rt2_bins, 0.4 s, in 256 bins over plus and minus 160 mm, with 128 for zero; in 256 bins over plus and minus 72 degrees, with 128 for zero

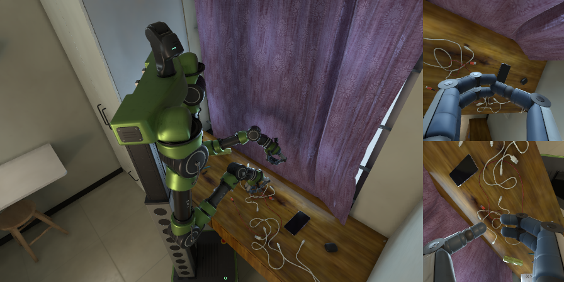R 373 9 288, 19 15 -97, -95 -22 -23, 21, tips 0 -20 129, 12 19 131, -12 19 131. L 506 153 318, 35 -6 -93, 77 -55 32, 0, tips 0 4 128, 12 -4 130, -12 -4 130. Base. Camera 218 -762 1279, -6 77 -64, 100 0 -9

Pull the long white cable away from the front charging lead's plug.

0 128 128 128 128 128 128 212 128 128 128 128 128 128 128 128 128 128 128 128 128 128 128 255 128 128 128 128 128 128 128 128 128 176 64 121
